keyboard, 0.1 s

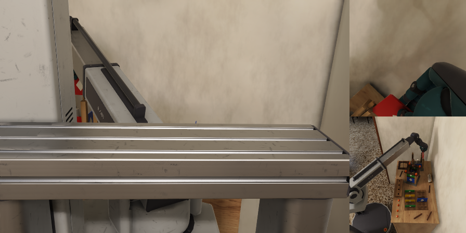R -397 293 1326, 0 100 -2, 7 1 100, 0, tips 15 39 121, 23 53 121, 7 52 122, -8 29 64, -17 30 56. Base. Camera 1492, 1 33 95, 100 -3 0

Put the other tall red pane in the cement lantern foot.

> f9
